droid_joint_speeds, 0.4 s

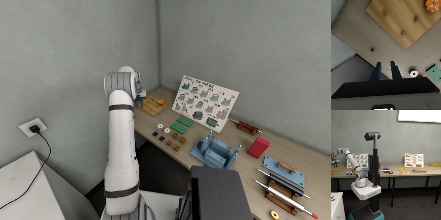R joints 76 44 72 0 65 -2, 217 -633 125, 0 1 -100, -96 -28 0, 26. Torso joints 442. Base. Head -82 39. Camera -66 65 684, 10 -77 -63, -99 -13 0

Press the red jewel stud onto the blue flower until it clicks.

[-0.18, 0.30, -0.13, 0.00, -0.18, 0.17, 0.76, 0.000, 0.001, 0.000, 0.000, 0.00, 0.00]
